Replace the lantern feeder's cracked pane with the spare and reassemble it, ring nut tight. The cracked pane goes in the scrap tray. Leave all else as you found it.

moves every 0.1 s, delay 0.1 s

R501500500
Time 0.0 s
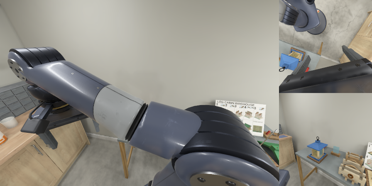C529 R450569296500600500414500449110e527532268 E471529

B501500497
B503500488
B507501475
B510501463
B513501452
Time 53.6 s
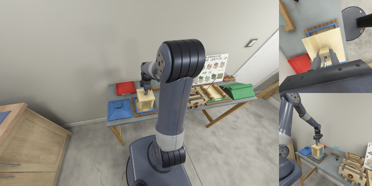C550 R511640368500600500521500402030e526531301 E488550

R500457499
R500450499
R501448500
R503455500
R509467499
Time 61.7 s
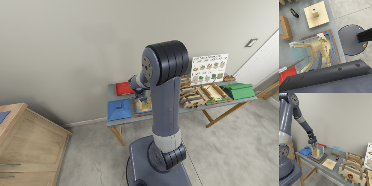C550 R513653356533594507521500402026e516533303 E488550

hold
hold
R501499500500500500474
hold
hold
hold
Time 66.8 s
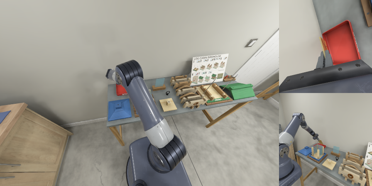C550 R461652417522577560517557420003e491560326 E488550

R500516501
R499520502500501500500
R499519503
R500516502
R501511501500500500510
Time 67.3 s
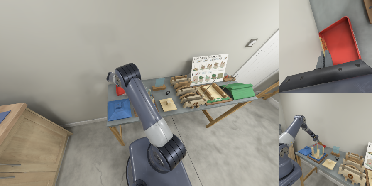C550 R460662419523577559517557420003e488567329 E488550

R501504500500500500509
R500499500500500500518
R501499498
R502501496500499501526
R502504494
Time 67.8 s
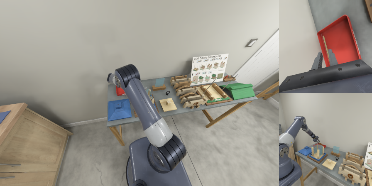C550 R460664418522577559517557420032e488567330 E488550

R503505492501500500520
R502507491
R502507491500500500511
R503509491
R503509491
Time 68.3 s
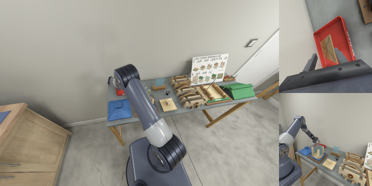C550 R461668414522577560517557420060e487567329 E488550

R503510490
R503507490
R503500491
R503491491
R503486490
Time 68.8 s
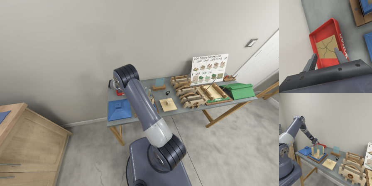C550 R462670410522577560517557420060e487565327 E488550

R503484489
R502489492
hold
hold
hold
R509488501498500500476
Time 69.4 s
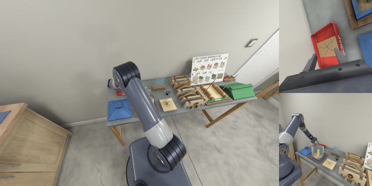C550 R463666407522577560517557420060e488562325 E488550

R517476502495500499500
R525465502492501499500
R530461503490501498500
R536461504489500498500
R541465505489500498500
